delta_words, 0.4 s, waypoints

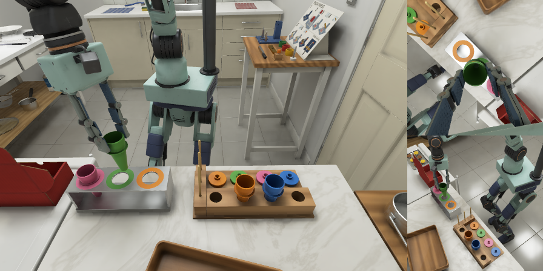R -207 303 377, 15 98 -10, -50 -1 -86, 44. Camera 533, -1 63 77, 100 2 0

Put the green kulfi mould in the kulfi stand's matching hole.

R left 20 down 30 away 3 tipaway 0 close 2
